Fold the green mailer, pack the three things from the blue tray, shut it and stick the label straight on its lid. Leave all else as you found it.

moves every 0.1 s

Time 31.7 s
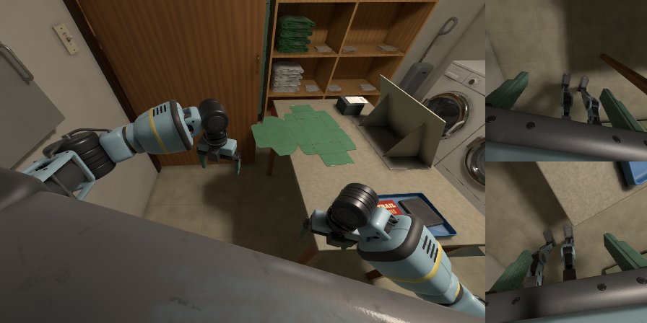C548 R554641300501600500598499480110e605608248 L471622348500600500598500480110e404573311 E511548

E385518
E416513
E451508
hold
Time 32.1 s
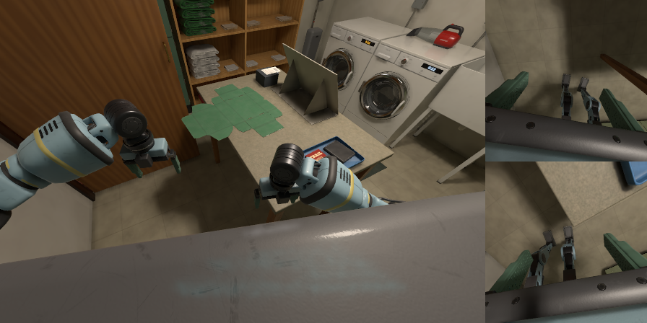C552 R526639316501600500599499516110e592607284 L431621331500600500599500516110e381572273 E491551

hold
hold
hold
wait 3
B501501498
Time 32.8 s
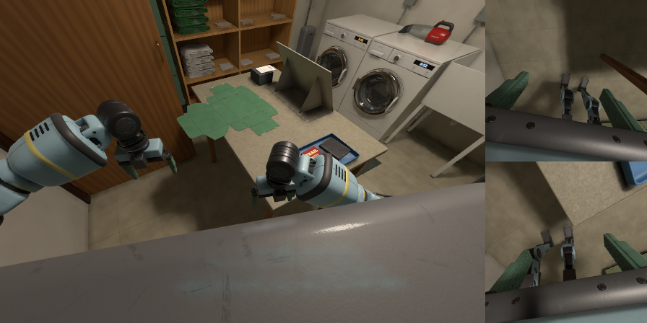C552 R525639316501600500599499517110e591607286 L430621330500600500599500517110e380572272 E490552

B504504496
B506507493
B508509489
B511511486
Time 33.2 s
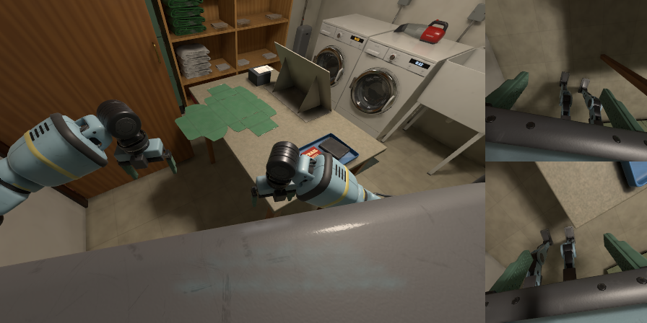C552 R525639316501600501599499517110e592607286 L430621330500600500599500517110e381572271 E490552

B513514483
B515516481
B518518478
B520521476
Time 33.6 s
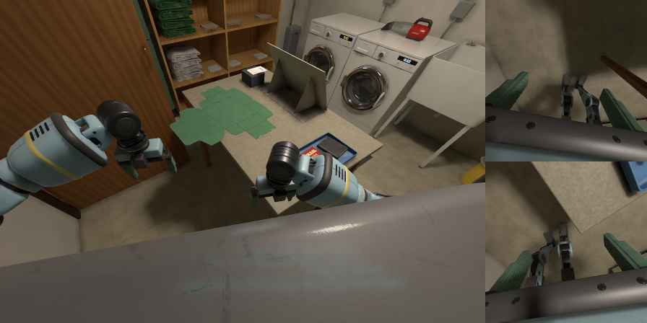C552 R525639316501600501599499517110e592607286 L430621330500600500599500517110e381572270 E490552

B522523473
B524524471
B526526468
B527528466
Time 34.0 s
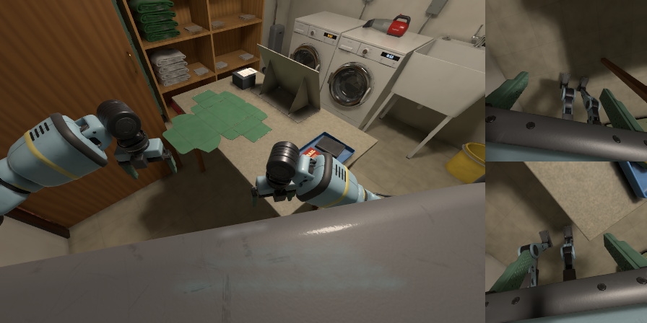C552 R525639316501600501599499517110e592607286 L430621330500600500599500517110e381572269 E490552

B529530464
B530531462
B532533461
B534534459
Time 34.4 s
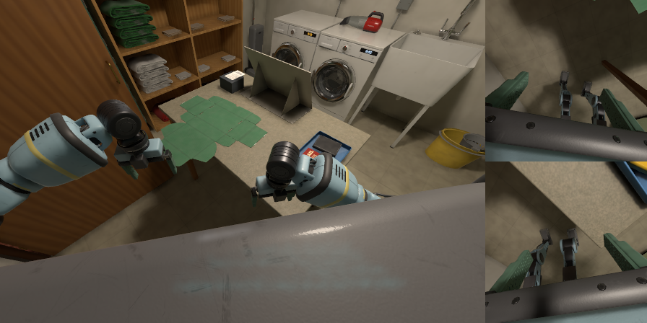C552 R525639316501600501599499517110e592607286 L430621330500600500599500517110e382572269 E490552

B535535458
B536536456
B536537455
B537537454
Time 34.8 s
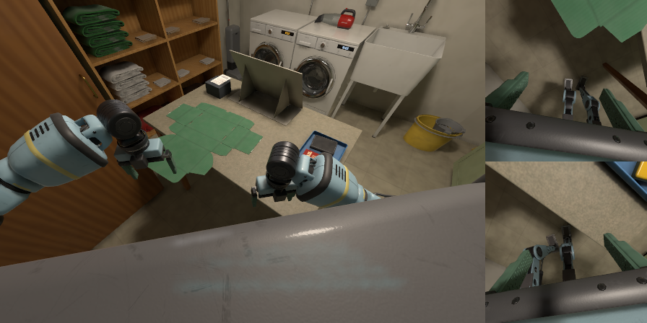C552 R525639316501600501599499517110e593607286 L430621330500600500599500517110e382572268 E490552

B538538454
B538538454
B538538453
B539538453
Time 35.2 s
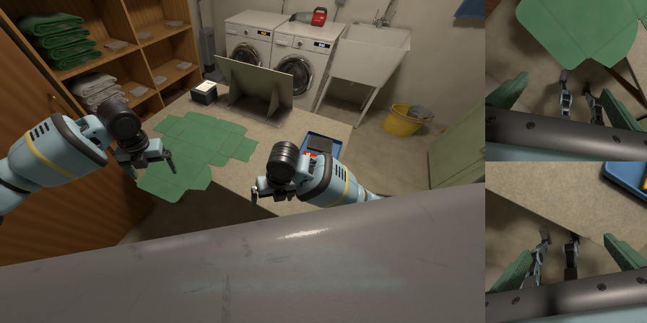C552 R525639316501600501599499517110e593607286 L430621330500600500599500517110e382572268 E490552

B539539453
B538539453
B537537454
B537537455
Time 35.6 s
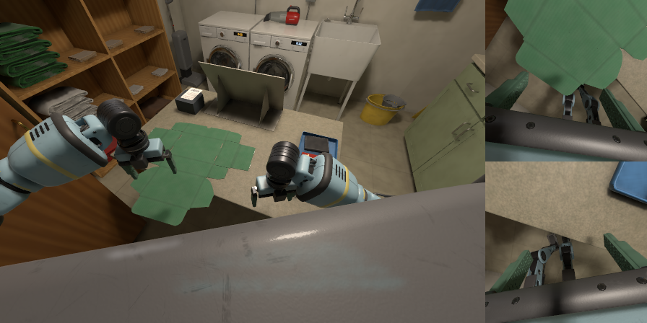C552 R525639316501600501599499517110e593607286 L430621330500600500599500517110e382572268 E490552

B536536456
B535535457
B535535458
B533534459
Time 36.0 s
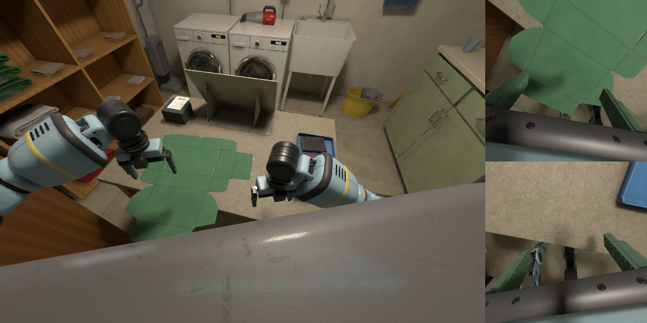C552 R525639316501600501599499517110e591607286 L430621330500600500599500517110e380572272 E490552

B532533460
B530530463
B529529465
B527527467
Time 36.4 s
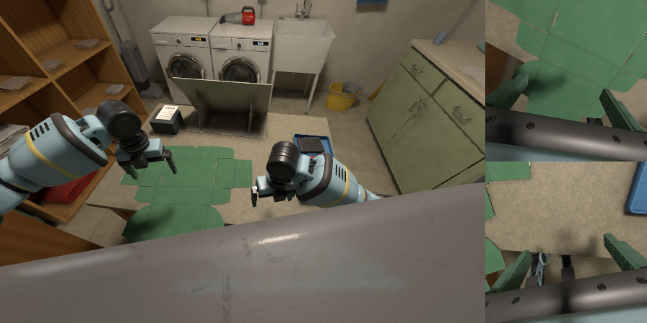C552 R525639316501600500599499517110e591607285 L430621330500600500599500517110e380572272 E490552

B524526469
B522524472
B521522474
B519520476
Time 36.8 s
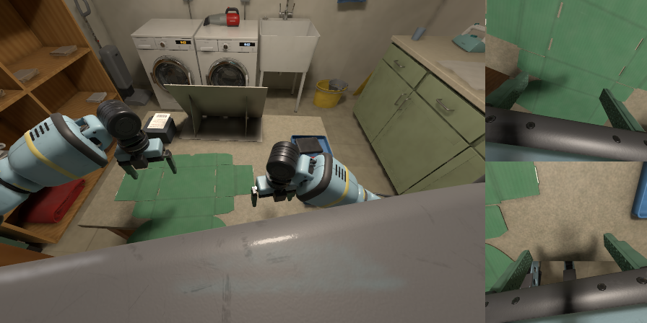C552 R525639316501600501599499517110e592607286 L430621330500600500599500517110e381572270 E490552

B517517479
B515515482
B512513485
B510511488
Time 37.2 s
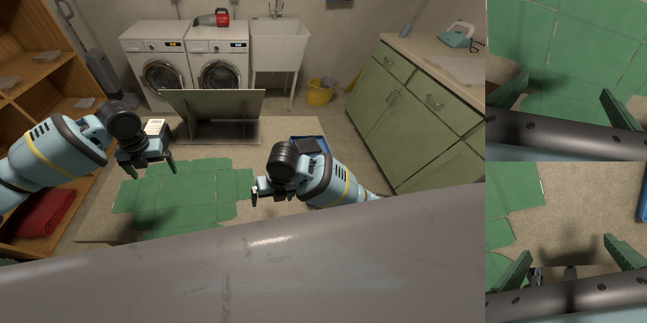C552 R525639316501600500599499517110e592607285 L430621330500600500599500517110e381571270 E490552

B508508490
B505505493
B503503496
hold
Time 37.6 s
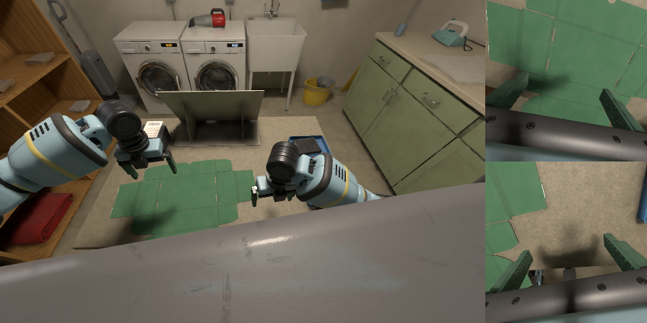C552 R525639316501600500599499517110e591607285 L430621330500600500599500517110e380572271 E490552

hold
hold
R500504499499500500500 L500504499499500500500e501507500
R501513497498500500500e497515497 L501515498498500500500e502525501
R501522496e496529496 L501526498498500499500e501542503
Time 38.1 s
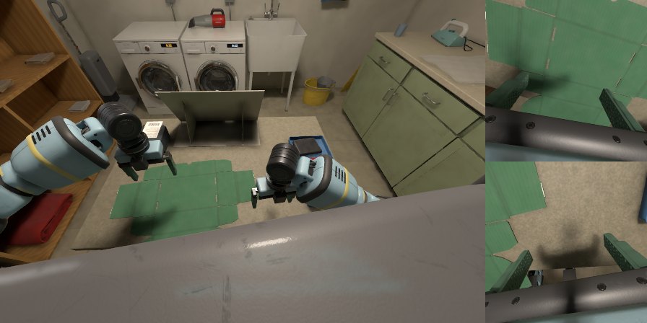C552 R525641314501600499599500517110e591608283 L430623328500600499599500517110e381575270 E490552

R500526498499500500500e495536497 L501529498e500550504
R500522502e497532503 L500522501e501546504
R500517503502500500500e501524509 L500515502e502541505
R500511504502500500500e502520514 L500509502502500501500e503537506
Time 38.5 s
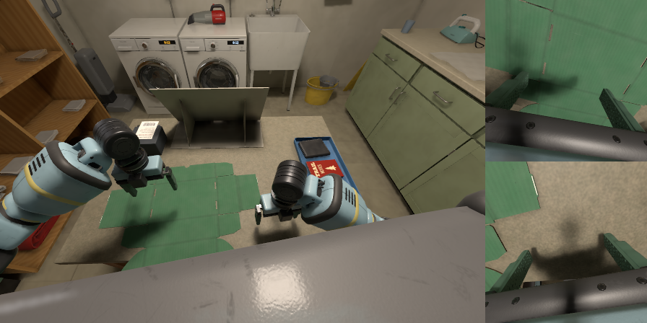C552 R527641301501600498599500517110e593612271 L432624316501600498598499517110e384585259 E490552

R500502504502500500500e501510512 L500499503e504524504
R500498503 Le504509502
R499498501501500500500 L500497501501501500500
hold
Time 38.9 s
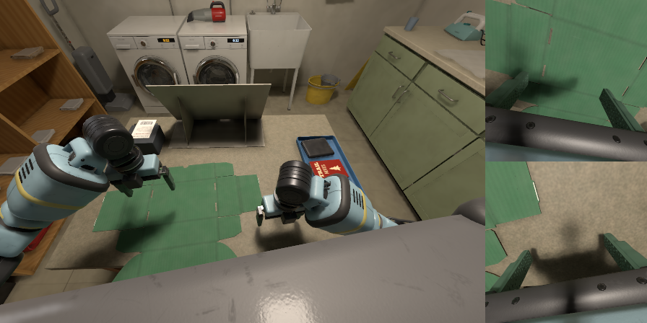C552 R528637299501600501599499517110e593610272 L433619314500600500599500517110e385587258 E490552

L500502499500500500500
L501501500500500500490
L512504504e504497508
L526508508e509492517
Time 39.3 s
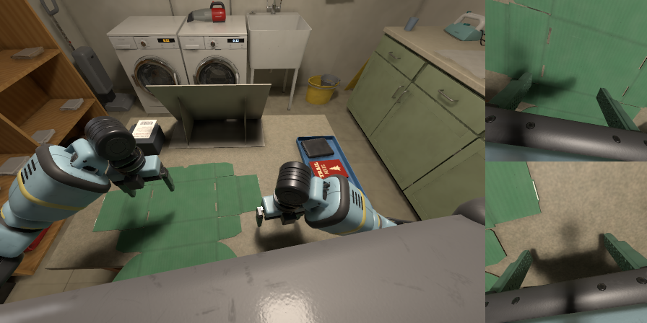C552 R528638299501600501599499517110e594610272 L435620314500600501599500517100e386587259 E490552

L533510510e513488522
L533510511500499501500e515487523
L521507507e511491516
L508503502
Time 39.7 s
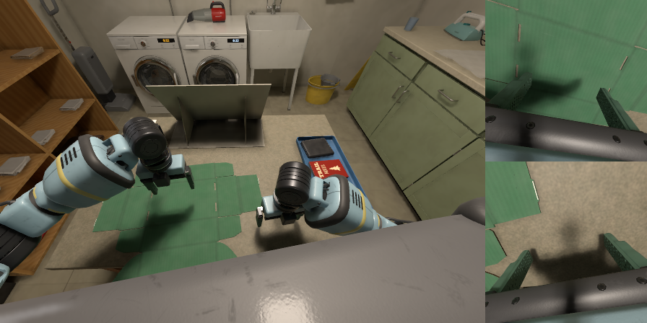C552 R527638299501600500599499517110e593610271 L447624318499600500598501517100e391582267 E490552

hold
hold
L501523501
L502545502
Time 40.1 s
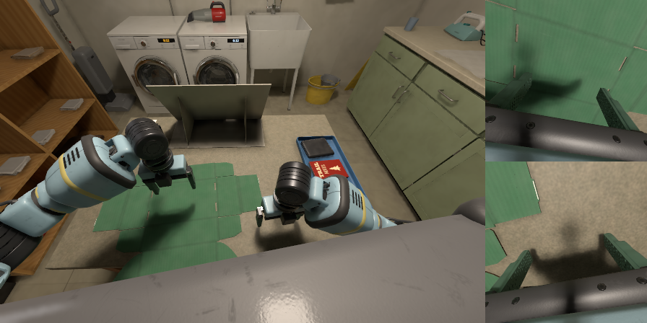C552 R527638299501600501599499517110e593610272 L448627318500600500598500517100e392583267 E490552

L502546501
L501533501
L500525500
L502518500
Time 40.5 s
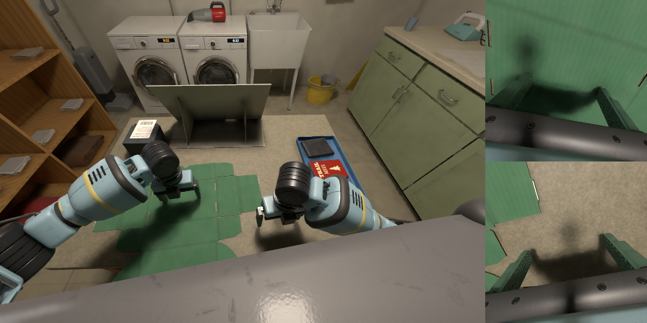C552 R528638299501600500599499517110e593610272 L448642318500600500598500517100e394590264 E490552

L513509503
L524506505
L531506506
L533506506e524503515
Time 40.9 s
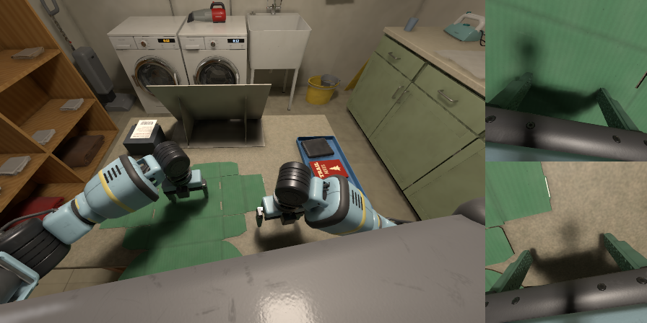C552 R528638299501600500599499517110e594610272 L456644321500600500599500517099e401591268 E490552

L532506506e525501514
L531506505
L532506506
L532506505
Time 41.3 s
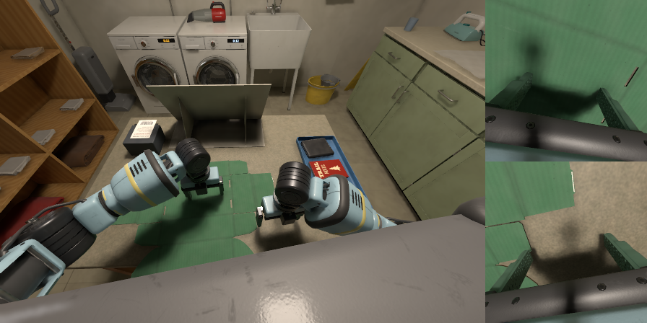C552 R528638299501600501599499517110e594610272 L469644323500600500598500517100e411591273 E490552

L532506505
L530506505
L519506503
L508505501
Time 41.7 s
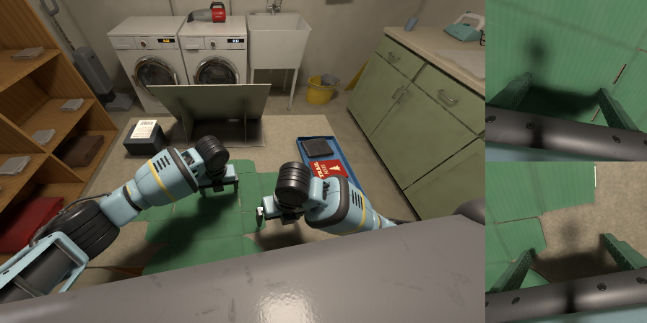C552 R528638299501600500599499517110e593610272 L480644326500600500599500517099e421591277 E490552

R500500501 L502499499
L501492499
L501480500
L500471500
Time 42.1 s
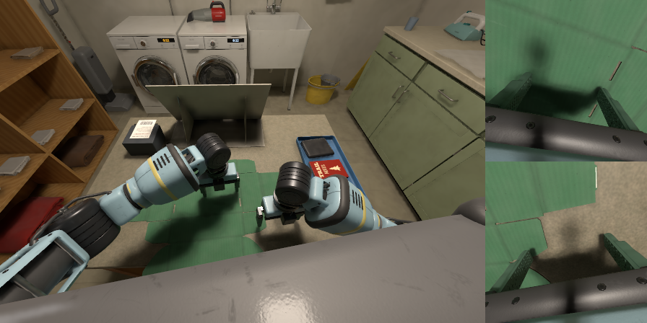C552 R528638299501600500599499517110e593610271 L481642325500600500598500517100e421590277 E490552

L500465500e497485509
L500464500e497484510
L500476500
hold
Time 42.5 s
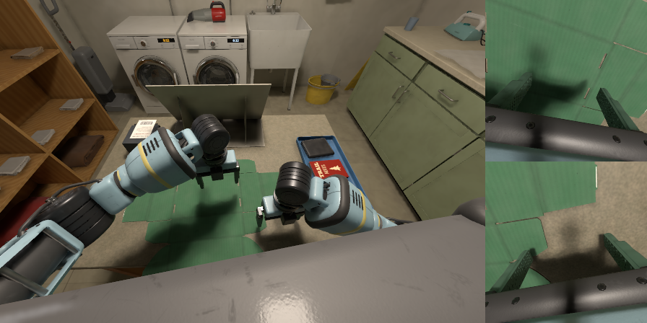C552 R528638299501600500599499517110e593610271 L481627325500600501598500517100e420584280 E490552

hold
hold
hold
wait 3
R499496501500501500460e501496505 L477501487500500500460e471494494
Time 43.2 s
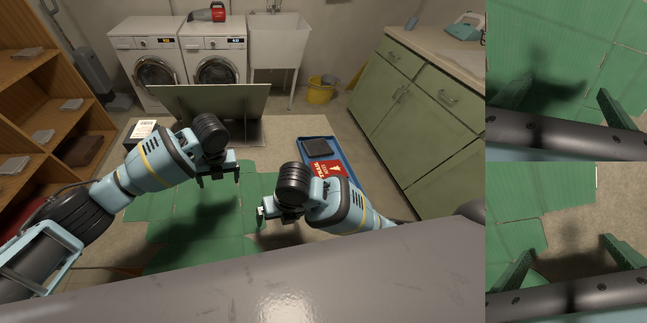C552 R527638299501600500599499517109e593610271 L480627324500600500599500517100e419584280 E490552

R498492502500502500460e502492511 L453501474500501500460e447495482
R497490503500502500460e502491513 L441501468499502500460e440500472
R497490502499501500460e501492512 L442501467499502500460e445501466
R499490503499502500460e501492511 L444501467499502500460e447498462
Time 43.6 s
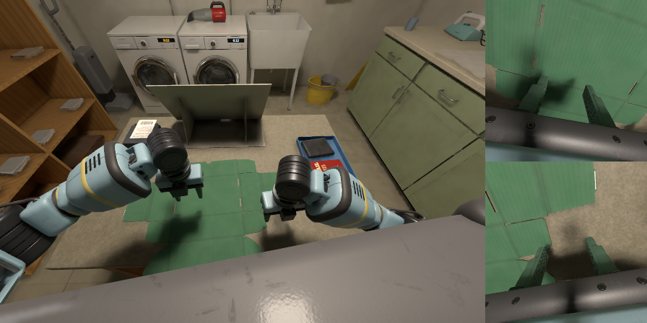C552 R527633300501600500599499514052e594607277 L456627311500600500599500515048e396584270 E490552

R499490504500502501460e501491511 L444500468500502500460e449494458
R498491503500502500460e501492511 L444501468499502500460e452490455
R497490502500502500470e500491511 L444500467e454485452
R497490503e499491511 L444501467500502500500
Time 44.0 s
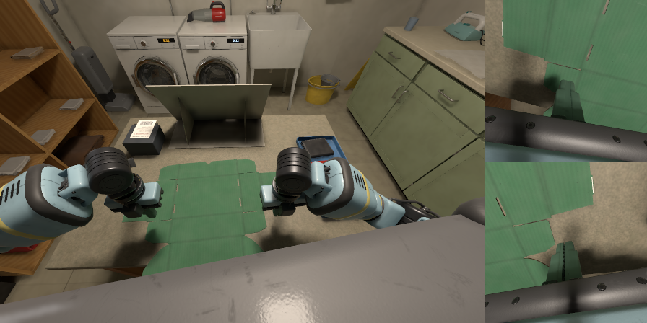C552 R526629302500600500599500511000e594603281 L431627297500600500599500512000e375579251 E490552

R498491502500501500500e499493509 L448501470500502500500
R499495501499501500500e500496505 L468500482
L489500494
hold
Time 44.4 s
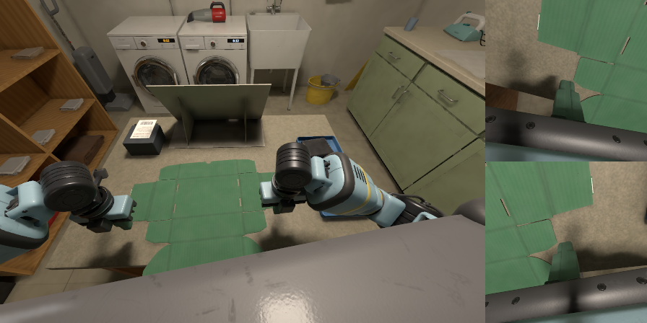C552 R525627302500600499599500510000e594601284 L420627290500600500599500510000e365573237 E490552

hold
R498517502e507496501 L500517501
R496534503e511492502 L499534502
R498536503500501500500e510493501 L500537503
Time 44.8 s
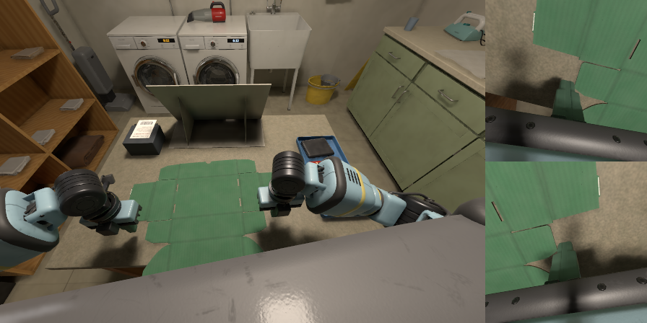C552 R524636303500600499599500510000e596599284 L420636291500600500599500511000e366576236 E490552

R498530503e505499498 L501531503500501500500
R498523501 L502523501
R497517499 L502517500
R498509500 L501509500
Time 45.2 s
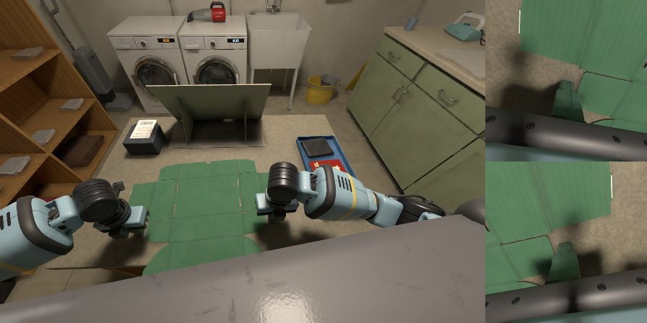C552 R523645304500600500600500509000e597600284 L420645292500600500600500510000e368580237 E490552

hold
hold
R495504500 L505504500
R491502499 L509503501
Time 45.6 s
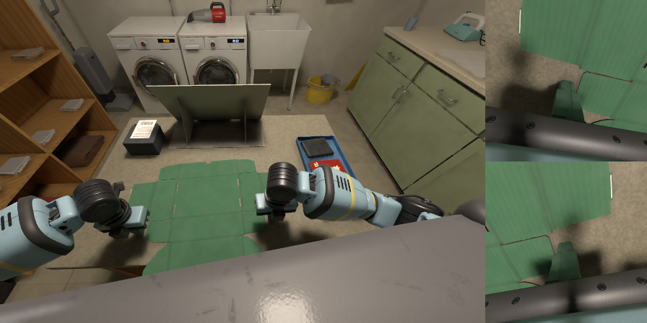C552 R523645304501600500600499509000e596600284 L420645292499600500599501510000e368580237 E490552

R487502499 L513503501
R488500499 L513502501
R492495499 L510496501
R493487499 L508489501
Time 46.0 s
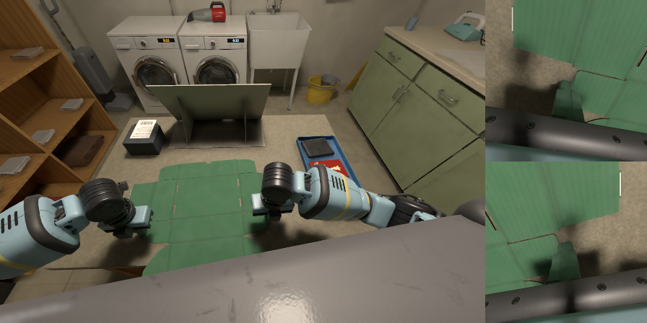C552 R521644303502600500600498509000e593601284 L423644292498600500599502510000e370581238 E490552

R492481499501499499500e492491513 L509482501500500501500
R489480498501499497500e487485521 L511480500500500503500
R488481498500500495500e483484523 L513481501499501504500
R489483498500500496500e484484520 L512484501499501504500
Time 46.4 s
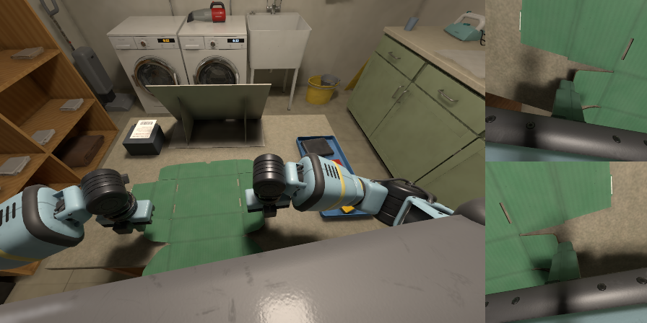C552 R518635303510600501599490509000e589595292 L426635292490600499599510510000e371580243 E490552

R500492500500499501500e505484511 L500492500500500499500
R514502501499500506500e528484500 L487502499501500494500
R521512501499500507500e536490490 L480512498501499493500
R518519501499500508500 L483519498501499493500
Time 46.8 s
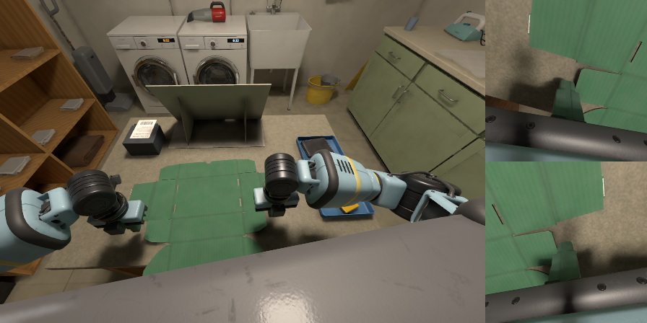C552 R524637304502600500599498510000e596590293 L420638292497600500599503510000e368578239 E490552

R508523501499500507500 L492523498501500493500
R498520501500500507500 L501520500501500493500
R489512499500500507500 L510512501501500493500
R485504498499500508500 L515504502501500492500
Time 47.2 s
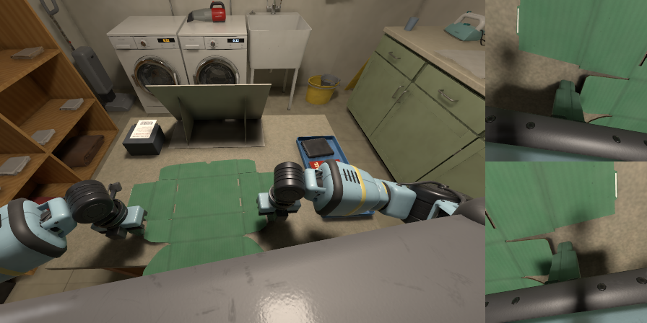C552 R522644304492600499599508510000e602592288 L422645292508600501599492510000e367580234 E490552

R485498498498500512500 L515499502501500488500
R488495499498500516500 L513496501501500483500
R489491499498500519500 L513492501502500481500
R486489498498500519500 L515489501502500481500
